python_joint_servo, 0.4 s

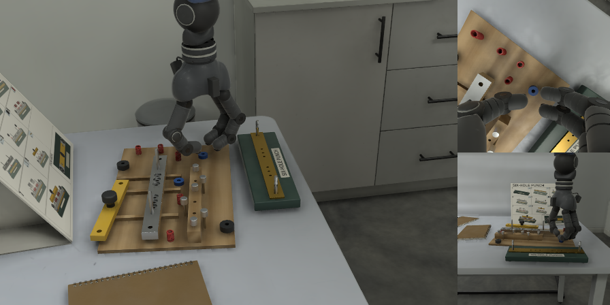R joints 112 13 -127 91 -57 21 -63, 820 -17 28, 0 0 -100, -64 -77 0, 17, tips 0 -21 159, 15 19 160, -15 19 160. Torso joints 454. Camera 504 907 553, 25 -84 -48, -96 -26 -3
arm.servo_j([1.953, 0.229, -2.222, 1.594, -1.003, 0.359, -1.102])
arm.gripper.move(0.017)
arm.move_thumb(0.000, -0.021, 0.159)
arm.move_index(0.015, 0.019, 0.160)
arm.move_middle(-0.015, 0.019, 0.160)
torso.move(0.454)

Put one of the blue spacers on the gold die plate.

arm.servo_j([1.932, 0.226, -2.226, 1.589, -0.994, 0.341, -1.101])
arm.gripper.move(0.018)
arm.move_middle(-0.015, 0.020, 0.160)
